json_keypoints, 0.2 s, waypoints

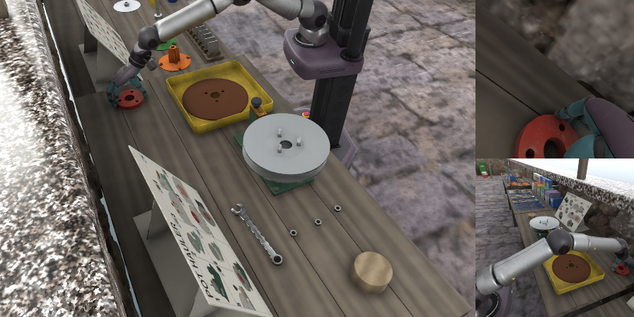R 806 181 795, 0 -1 -100, 97 22 -1, 96, tips 15 -12 123, 21 103 125, 4 105 125, -12 106 121, -28 103 103. Base. Camera 670 1350 1674, -15 -66 -73, -98 22 1
{"arm": {"points": [806.1, 181.9, 914.9, 749.0, 168.2, 795.3, 862.1, 194.3, 794.6], "thumb": [15.1, -11.8, 122.8], "index": [21.0, 102.8, 125.2], "middle": [3.9, 105.2, 124.7], "ring": [-12.1, 106.4, 120.9], "little": [-28.1, 103.4, 102.7]}, "base": [0.0, 0.0, 0.000]}

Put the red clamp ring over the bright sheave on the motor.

{"arm": {"points": [806.1, 181.9, 915.0, 752.8, 169.0, 795.3, 858.3, 193.3, 794.7], "thumb": [15.1, -9.0, 123.0], "index": [21.0, 98.6, 125.2], "middle": [3.9, 99.5, 125.0], "ring": [-12.1, 98.7, 121.7], "little": [-27.4, 99.0, 105.2]}}
